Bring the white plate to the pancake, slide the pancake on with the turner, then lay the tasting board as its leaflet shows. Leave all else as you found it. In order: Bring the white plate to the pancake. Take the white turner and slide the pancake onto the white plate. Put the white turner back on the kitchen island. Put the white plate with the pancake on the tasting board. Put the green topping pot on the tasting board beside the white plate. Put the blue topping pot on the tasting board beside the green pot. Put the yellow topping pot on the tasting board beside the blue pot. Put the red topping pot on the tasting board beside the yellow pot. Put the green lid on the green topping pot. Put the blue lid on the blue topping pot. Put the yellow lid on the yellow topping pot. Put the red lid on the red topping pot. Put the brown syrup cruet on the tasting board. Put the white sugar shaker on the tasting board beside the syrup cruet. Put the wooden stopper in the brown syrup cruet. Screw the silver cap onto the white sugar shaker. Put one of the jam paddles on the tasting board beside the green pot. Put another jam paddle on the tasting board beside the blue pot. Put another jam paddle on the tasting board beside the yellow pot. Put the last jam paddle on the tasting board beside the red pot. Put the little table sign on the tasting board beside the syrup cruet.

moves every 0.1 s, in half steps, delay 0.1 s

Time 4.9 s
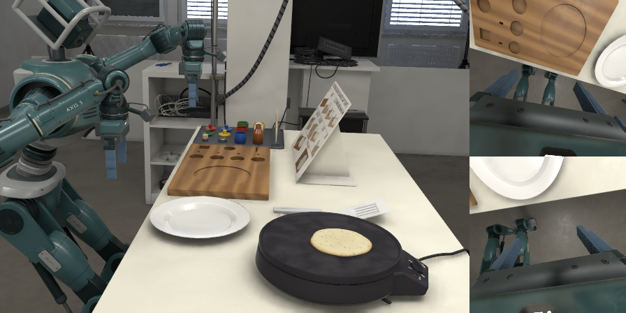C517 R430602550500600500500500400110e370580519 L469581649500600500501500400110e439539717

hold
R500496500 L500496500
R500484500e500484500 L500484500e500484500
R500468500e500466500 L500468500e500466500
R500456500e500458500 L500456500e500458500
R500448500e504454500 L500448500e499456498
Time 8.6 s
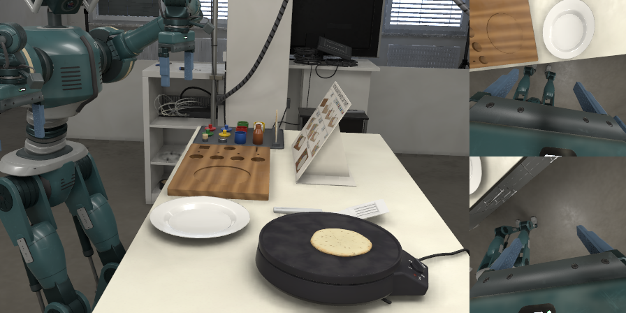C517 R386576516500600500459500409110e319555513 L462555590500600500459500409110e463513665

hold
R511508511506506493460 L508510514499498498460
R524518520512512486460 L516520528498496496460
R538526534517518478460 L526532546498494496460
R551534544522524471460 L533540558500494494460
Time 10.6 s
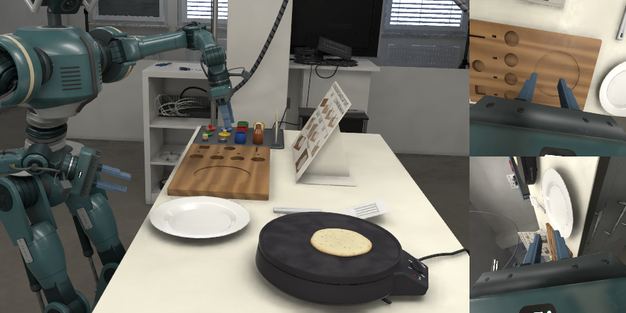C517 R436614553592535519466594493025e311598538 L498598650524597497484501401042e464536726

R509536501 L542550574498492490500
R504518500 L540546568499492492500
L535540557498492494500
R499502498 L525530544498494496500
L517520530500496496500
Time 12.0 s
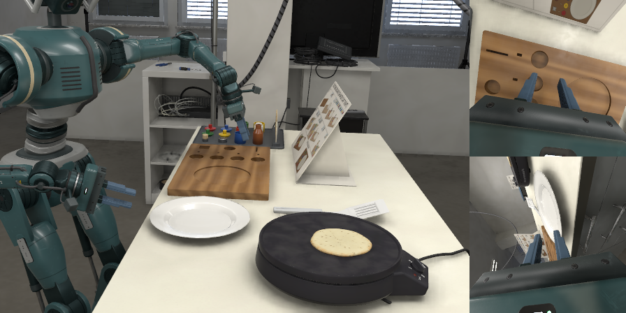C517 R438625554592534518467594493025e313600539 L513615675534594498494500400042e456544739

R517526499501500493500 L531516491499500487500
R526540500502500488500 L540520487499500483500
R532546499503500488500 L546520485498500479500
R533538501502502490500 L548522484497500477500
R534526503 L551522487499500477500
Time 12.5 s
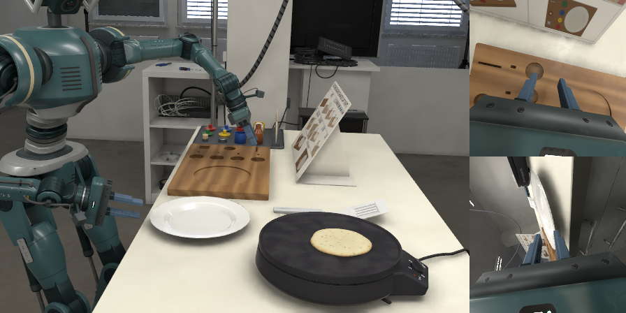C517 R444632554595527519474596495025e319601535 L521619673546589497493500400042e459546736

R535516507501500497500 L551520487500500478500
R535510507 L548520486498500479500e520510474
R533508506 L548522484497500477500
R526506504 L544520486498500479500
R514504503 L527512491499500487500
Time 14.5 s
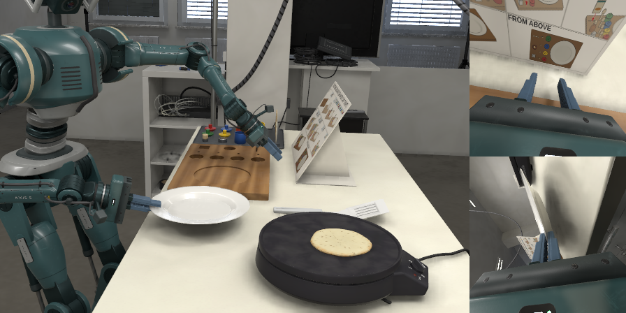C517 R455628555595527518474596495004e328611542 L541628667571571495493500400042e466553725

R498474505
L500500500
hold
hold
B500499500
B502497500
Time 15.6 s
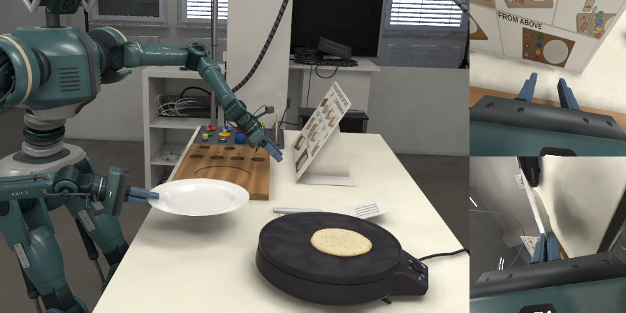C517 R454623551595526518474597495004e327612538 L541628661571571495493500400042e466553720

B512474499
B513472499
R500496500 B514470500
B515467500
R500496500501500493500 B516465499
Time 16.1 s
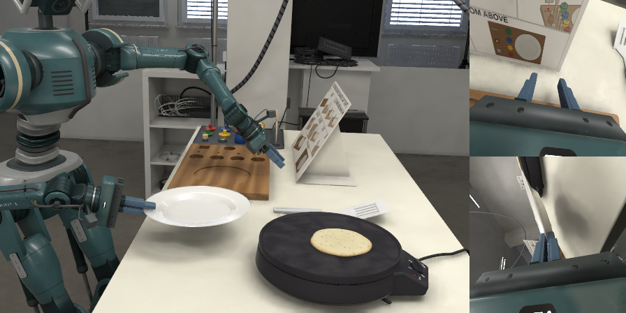C517 R455623535595525519475597495004e327611521 L542628645571571495493500400042e466553704

B517464499
B517463500
B517463500
B517463499
B517463499
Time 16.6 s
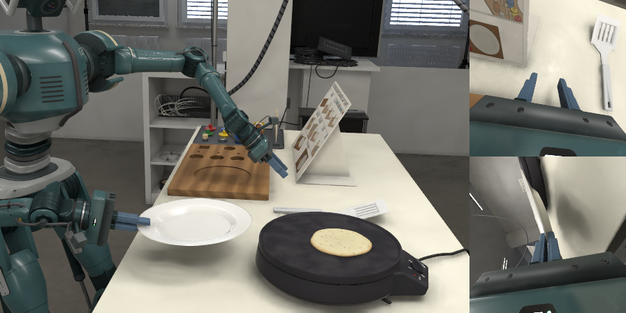C517 R455623512595524519476597495004e327610498 L542628622571571495493500400042e467553681

B517463500
B516465500
B515467499
B515468499
B514471500
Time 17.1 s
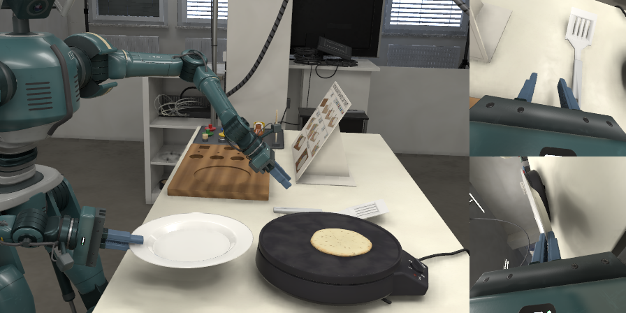C517 R455623492595524518476597496004e327610477 L542628602571571495493500400042e467553659

B512473500
B510477500
B509480500
B508483500
R501496502 B506487499
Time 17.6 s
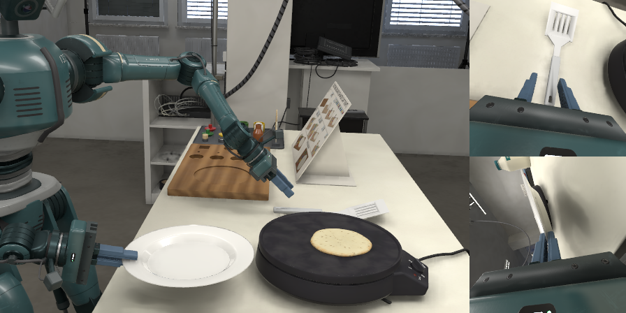C517 R455623474595524518476597496004e327610461 L542628584571571494492500400042e467553644

B504491499
B503495500
hold
hold
hold
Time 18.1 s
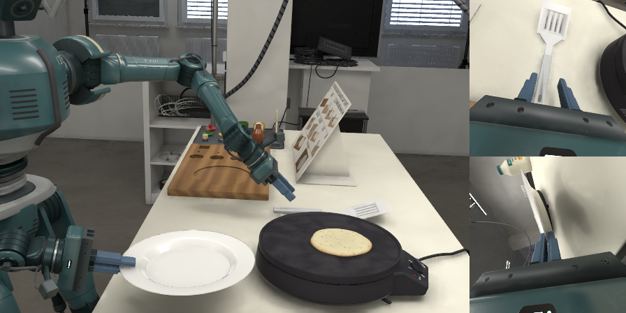C517 R455623469595524518476597496004e327610456 L542628579571571494492500400042e468553638

hold
hold
R500498500
hold
hold
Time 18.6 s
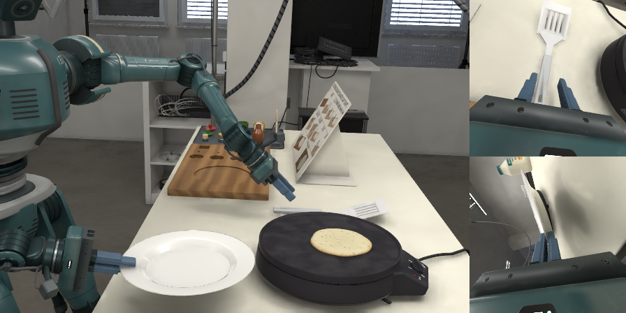C517 R455624469595524518476597496004e327610456 L542628579571571494492500400042e468553639

hold
R506500504 L513508501
R512506508501500497500 L528516504
R515510509 L538524503
R515508509 L540528503
R515508509498502496500 L530526500
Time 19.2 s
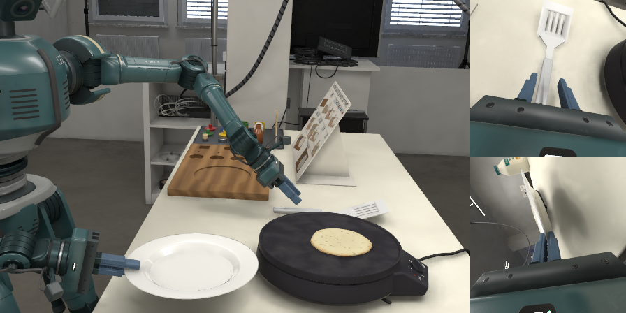C517 R457626470595525518475597496004e330612457 L548631580570571494492500400042e469555635

R514506507499502498500 L518526501
R507500506 L512524502
L509522501502498499460
L504512500500498500460
L500504500500500500460
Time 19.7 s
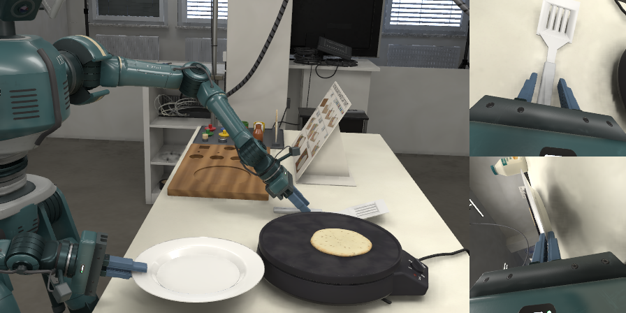C517 R460628472595526517474596495004e332615461 L553638580570571495493500400042e471559629

L498500501
hold
hold
L500498500
L500484500
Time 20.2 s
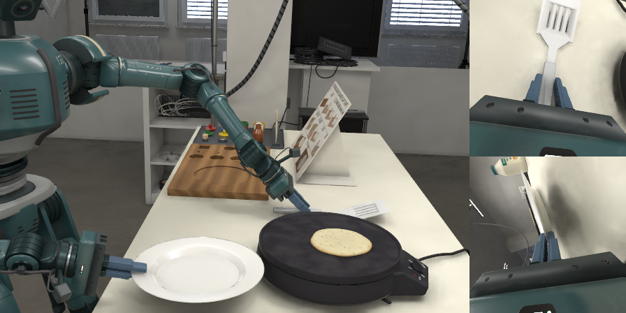C517 R459628472595526517474596495004e332615461 L553639580571571495493500400025e471560629

L500464500502502499500
L500444500507508497500
L500432500515516494500
L500424500523526493500
L502422499529532492500
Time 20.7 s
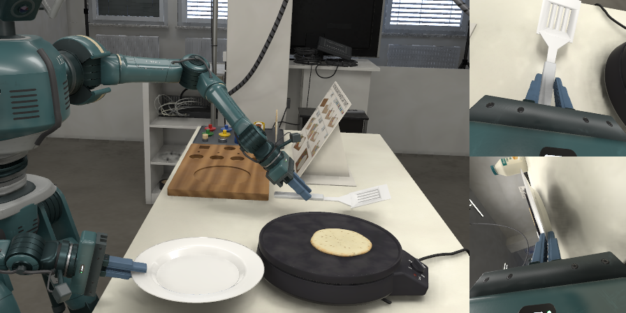C517 R459628472595526517474596495004e332615461 L553626580572569494484509402025e470554633

L504424490533534490500e496452506
L509432479533534490500
L513442464533536490500
L516452456533536490500
L521460441535534490500
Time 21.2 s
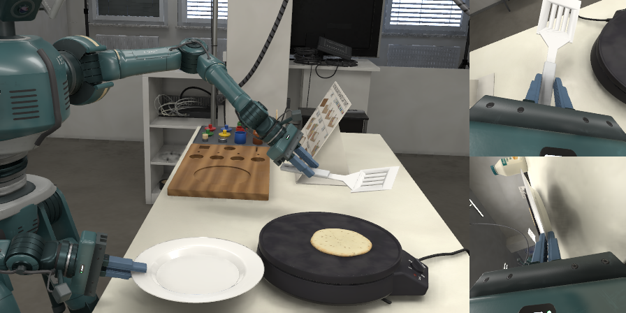C517 R459628472595526517474596495004e332615461 L556607574575565490455540420025e470542634

L523468432532534489500
L525474426532536489500
L526474428533536490500
L525474426533536490500
L523478432530532489500
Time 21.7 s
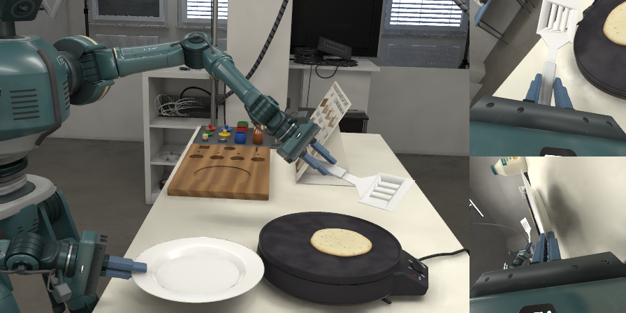C517 R459628472595526517474596495004e332615461 L563599554577562484438566456025e474536618

L519496447525526492500
L512516462517518495500
L507528480507510497500
L502526495
L498516501
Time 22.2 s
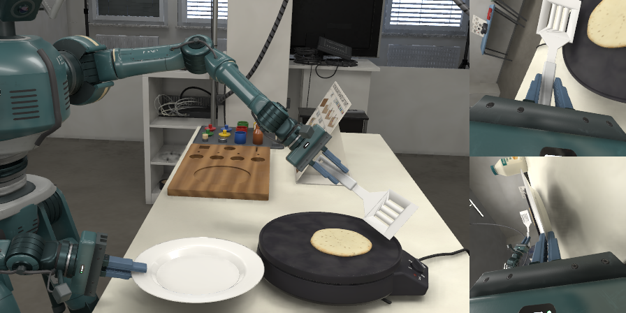C517 R459628472595526517474596495004e332615461 L567602543577561480436574479025e476538604

hold
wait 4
L501498502
R501494502
L499498503
hold
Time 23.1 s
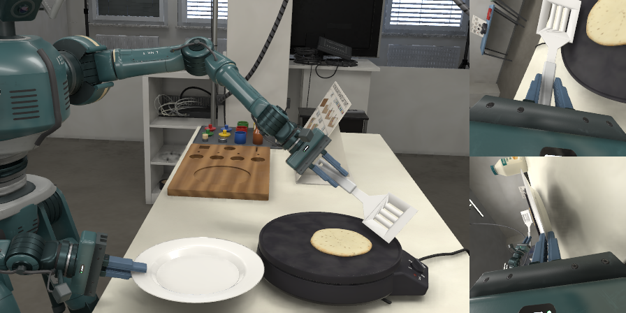C517 R459628472595526517474596495004e332615461 L566603543577560480436574479025e476539604

R499494503
hold
hold
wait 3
L496512500
L490522496
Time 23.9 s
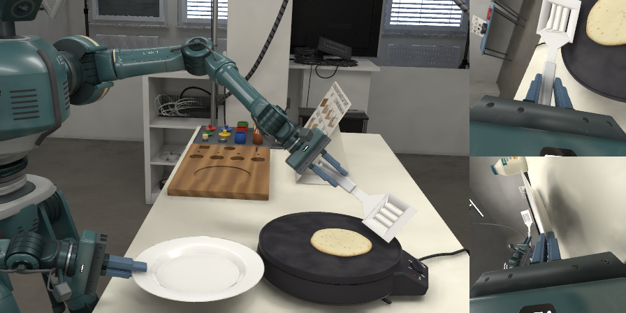C517 R459628472595526517474596495004e332615461 L566603544577560480436574479025e476539605

L476518490
L460506487
L445500484
L435500480
L429500476
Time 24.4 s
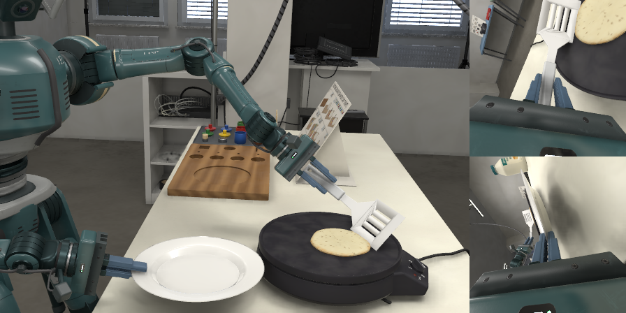C517 R459628472595526517474596495004e332615461 L558607541577560480437574479025e476539607

L427498476
L427498476
L427500476
L429500476e499488492
L427500476e499488483
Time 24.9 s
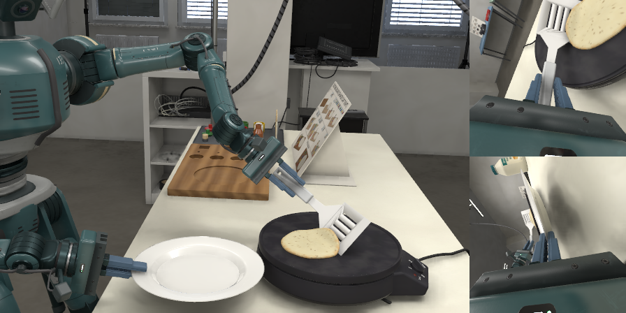C517 R459628472595526517474596495004e332615461 L538607535577560480436574479025e476536608

L430500478
L429500476
L429496476
L430496478
L428500478
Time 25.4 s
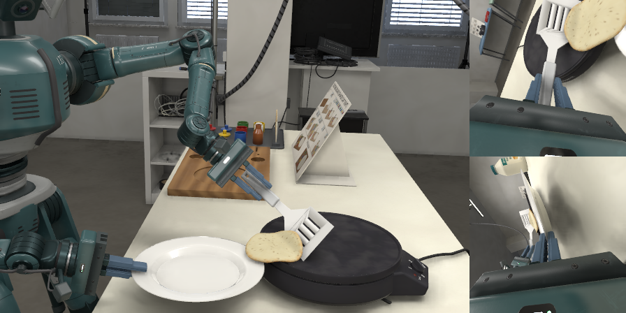C517 R459628472595526517474596495004e332615461 L518607528577561480436574479025e476534603

L430506478
L429508476502502499500
L428510478504502498500
L430508478502500495500
L432512477501500493500
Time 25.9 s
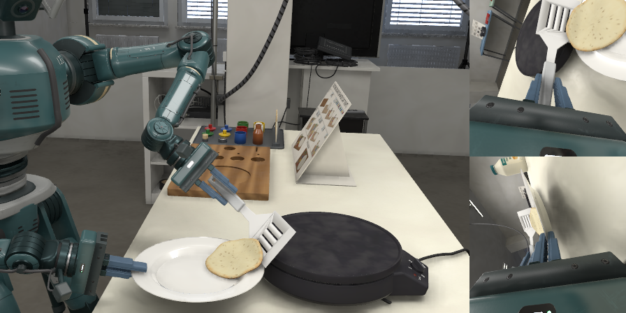C517 R459628472595527517474596495004e332615461 L500608522578560481437575480025e475534593

L434518478501500493500
L439522480501500493500
L447516483502500490500
L453508485503500488500
L462502488504500490500
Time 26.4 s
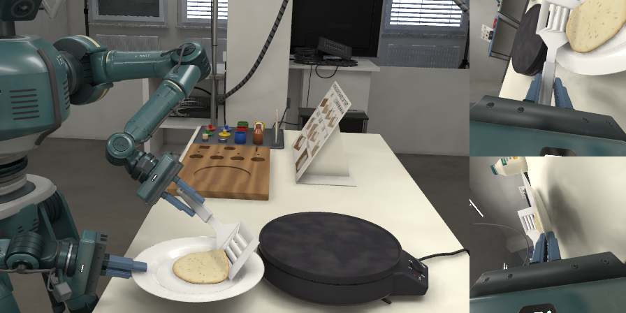C517 R459628472595527517474596495004e332615461 L481612516582554482443580481025e473540577

L475498491503500492500
L496496500502500490500
L516494506502502490500
L533482510502500490500
L541468515
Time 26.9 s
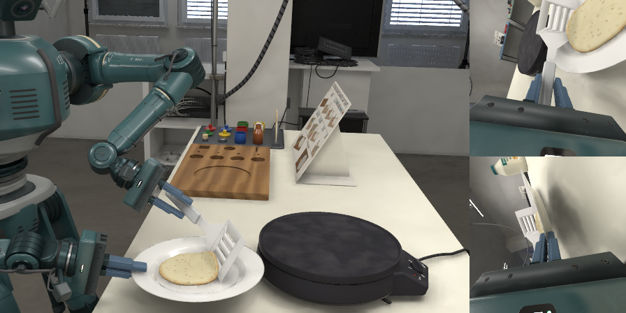C517 R459628472595527517474596495004e332615461 L477612515587547483451586484025e470542569

L539458514500500500500
L531454511498500505500
L523460508498500505500e509472542
L515472505497500503500
L508486503
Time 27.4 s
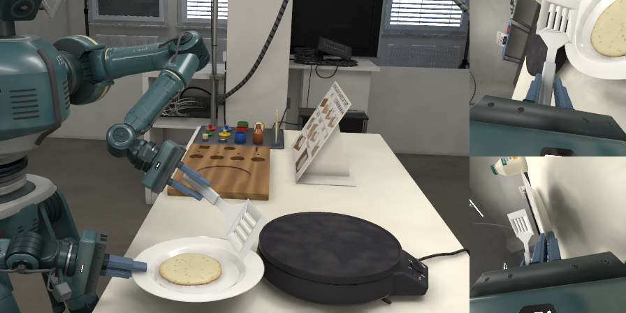C517 R459628472595527517474596495004e332615461 L486602518587547484451585484025e472533579

L503496501500500500500
hold
hold
R491494499 L512500512496496502500
R484492498502502495500 L526498526491492504500
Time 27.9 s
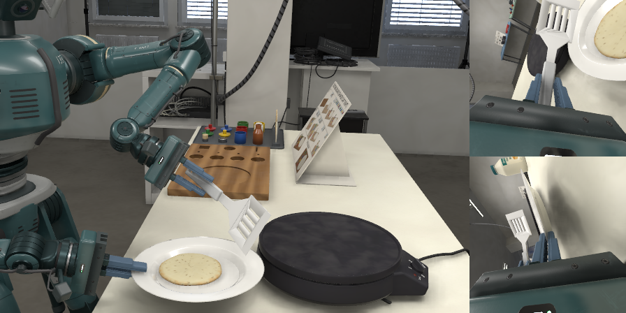C517 R459628472595527517474596495004e332615461 L487600518586548483450585484025e473532581

R481492497 L542496543483488505500
R484492498500502494500 L556496557479482507500
R484494498 L566498563477478507500
R482492499500502496500 L571498566475478508500
R481492497500504496500 L572502567473478509500
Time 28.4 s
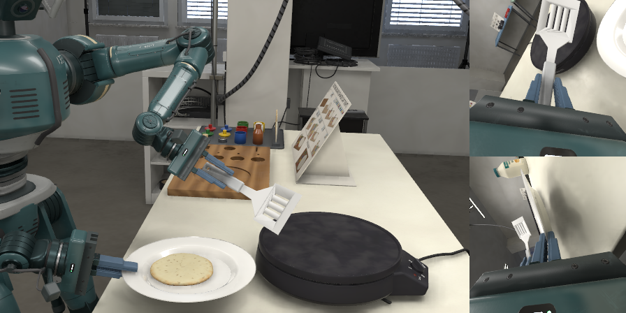C517 R455627471595526516474597496004e327613461 L499600529586550487449579466025e475532598

R481492497 L571506570473478509500
R482492499502502495500 L571510570473478509500
R483494496 L572510567473478509500
R484494498500502496500 L572512567474476511500
R484492498 L570512568474476511500
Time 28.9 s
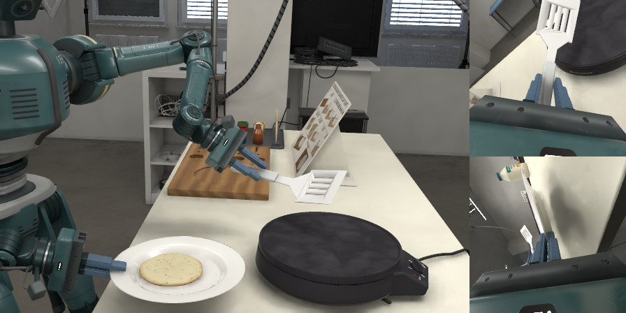C517 R450626470596526514474596497004e322612463 L519601548583555492452562438025e473536621

L570512568475478508500
R498496501 L570512568474478506500
L572514567473476509500
L568518564473476509500
L562534559472476510500
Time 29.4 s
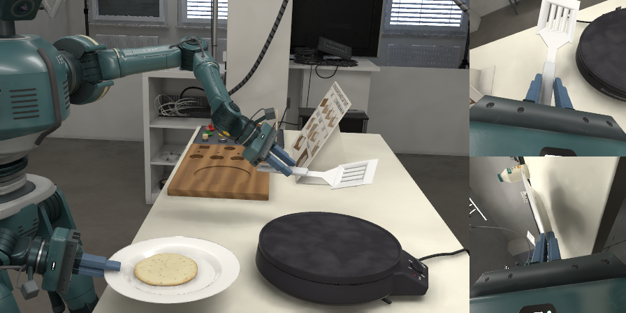C517 R447626469596527513474596496004e320611463 L539605567579562496465539415025e469541634

L552556552468474511500
L534576534468474511500
L516588517472474510500
L504580505479480507500
L498568501484488504500
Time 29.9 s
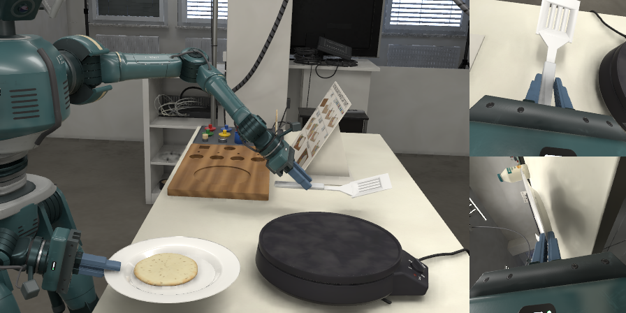C517 R447626469596527513474596496004e320611463 L553620580572569495485510402025e470550634

L497554499492494501500
L497546499
L499532498
L498522501500500500517
L498510501
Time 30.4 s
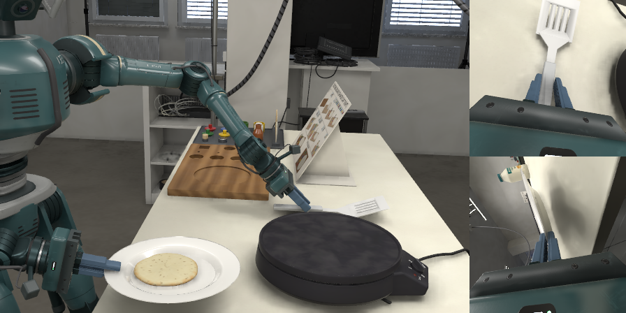C517 R447626469596527513474596496004e320611463 L554637580571570495493500400025e471558630

hold
hold
L497498499
L491484499
L484464503500500500522e495472519
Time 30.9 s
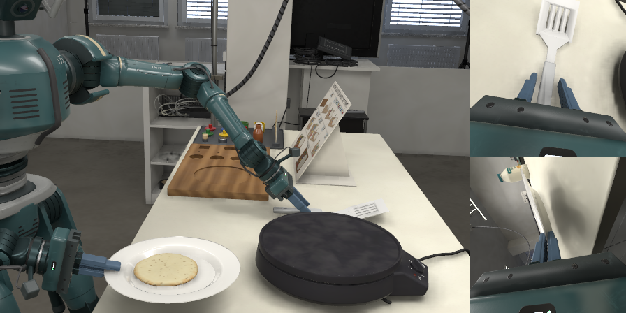C517 R447626469596527513474596496004e320611463 L553639580571570495493500400042e471559630

L470446511500500504500
L455438521501500508500
L437450542502500521500
L423470560503500533500
L418482569503500538500
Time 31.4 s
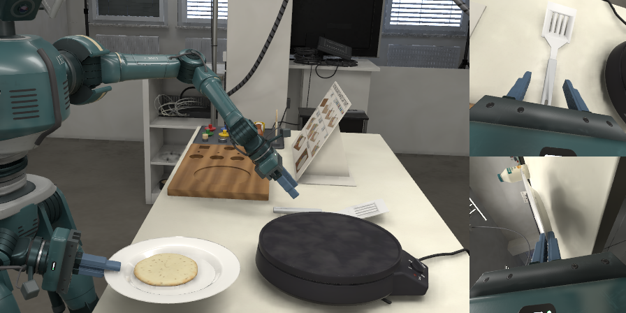C517 R447626469596527513474596496004e320611463 L545627583567574495493500400064e466549641

L414484573502500540500
L413484571502500540500
L413482571502502540500
L413482571502502540500
L417482570504500540500
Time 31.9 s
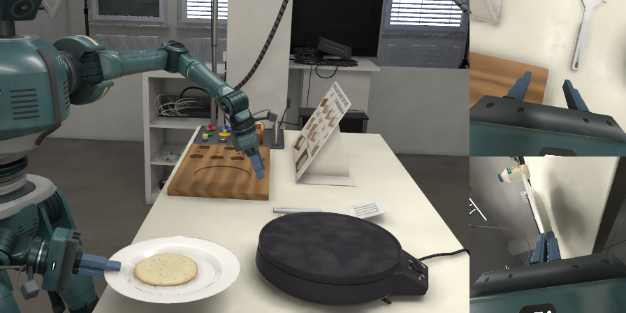C517 R447626469596527513474596497004e320611463 L520620605534594497492500400064e452546659

L421482566505500537500
L431484557503500533500
L446488547502500525500
L467492529501500517500
L482496514
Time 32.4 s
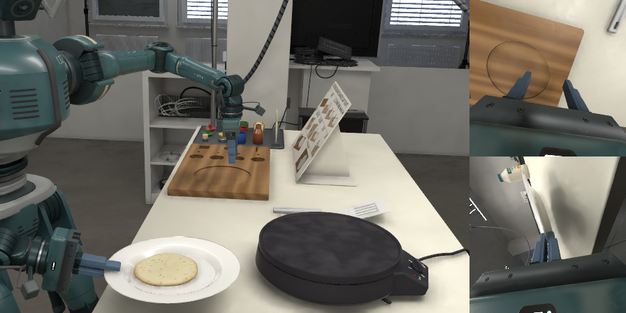C517 R447626469596527513474596496004e320611463 L502616620506600499492500400064e440549668

hold
hold
hold
B500501500
B499502500
B498504500
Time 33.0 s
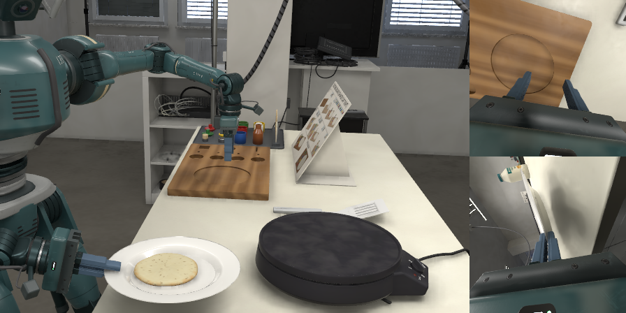C517 R447626470596527513474596497004e320611463 L499615623501600500492500400064e439549668

B497507500
B497510500
B496512500
B495513500
B494515500
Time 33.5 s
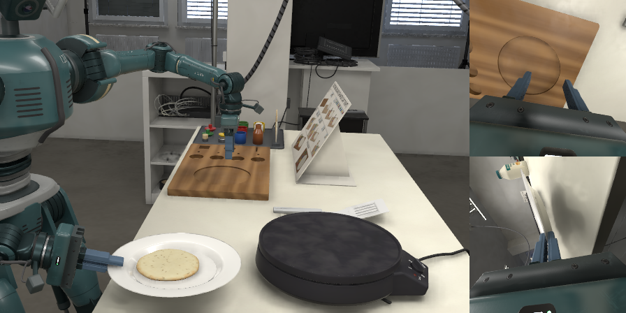C517 R448626475596527513474596496004e320611468 L499615628500600500492500400064e439549673

B493518500
B493520500
B492522500
B491523501
B490525501
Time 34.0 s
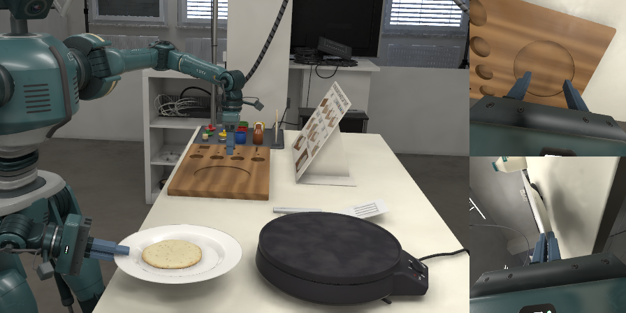C517 R449626486596527513474596497004e321611479 L500615640500600500492500400064e440549684

R499494503 B490527500
B489529500
B489531500
B489532500
B488533500
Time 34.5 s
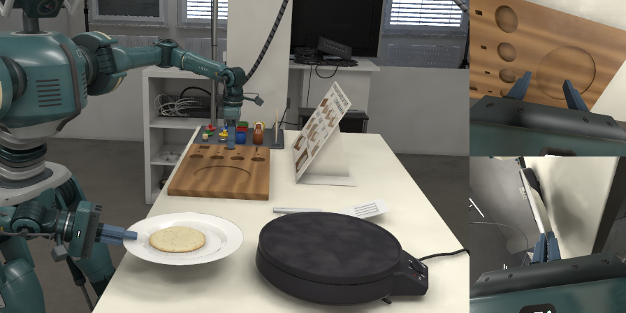C517 R450626503596526513474596496004e322611495 L501615657501600500493500400064e441549700

B487534500
B486536500
B486536501
B486537501
B486538500
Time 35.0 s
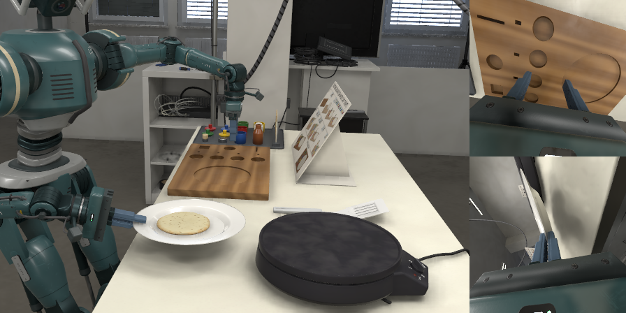C517 R451626525596527513474596496004e323611516 L502615678500600500493500400064e442549721

B486539500
B486539500
B485539500
B485539500
B485540501
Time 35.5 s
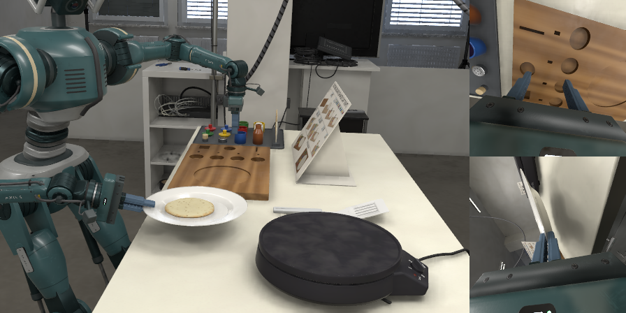C517 R453626547596527513474596496004e325611538 L504615701500600500493500400064e443549744

B485540501
B486539500
B486539500
B486539500
B486538500
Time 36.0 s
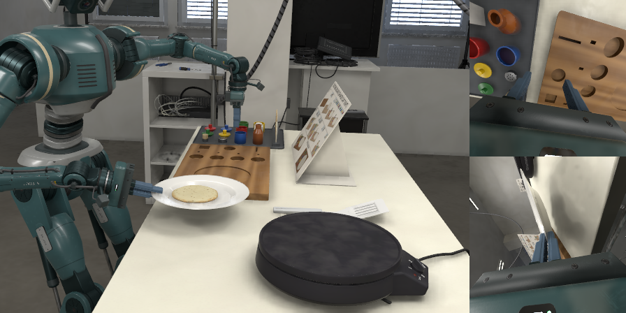C517 R454626568596527513474596496004e327611562 L505615722500600500493500400064e445549767

B486537500
B486535501
B487534501
B487534500
B488534500
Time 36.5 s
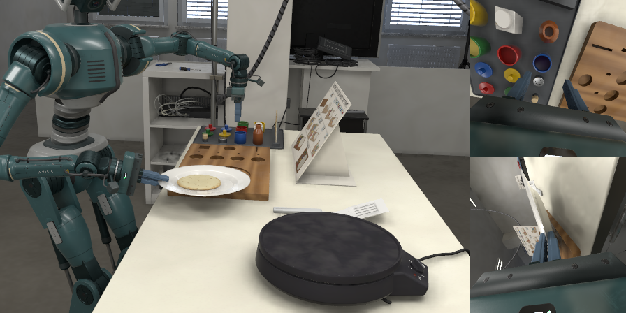C517 R456626590595526513474596496004e328611583 L506615744501600500493500400064e446549789

B489531500
B489529500
B489528500
B490527500
B491525500
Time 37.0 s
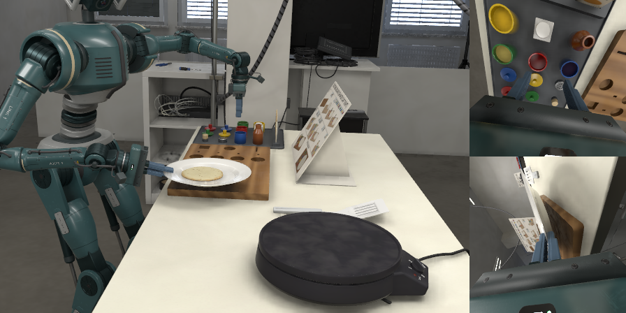C517 R457626610595526513474596496004e329611602 L507615764501600500493500400064e447549808

B491523500
B492521501
B493519501
B494517500
B495515500
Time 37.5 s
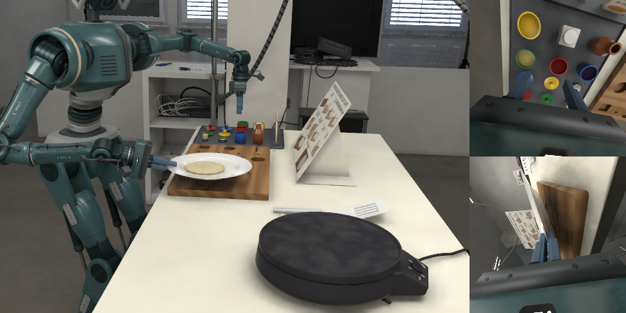C517 R458626622595526514474596496004e330611615 L508615776501600500493500400064e448549821

B495513500
B496511500
B497508500
B498506500
B498504500
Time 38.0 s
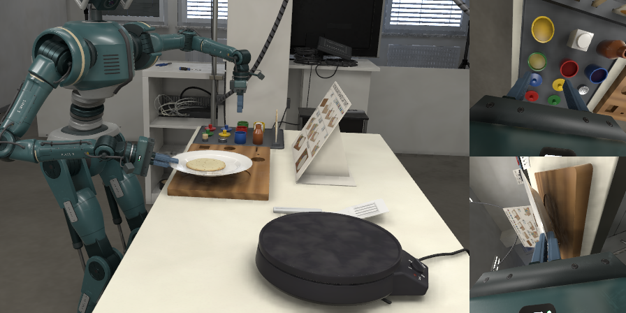C517 R458626629595527514474596496004e331611622 L509615783500600500493500400064e448549828

hold
hold
hold
hold
hold
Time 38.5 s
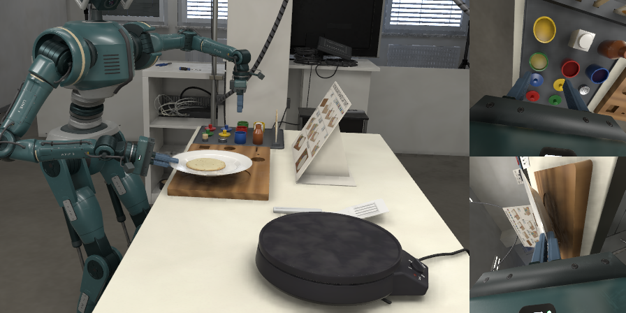C517 R458626630595527514474596496004e331611623 L509615784500600500493500400064e448549829

R509502507 L503510507
R521508513 L508522514
R527510519 L513530521
R528508521 L512532523500502500500
R526510520 L510526518
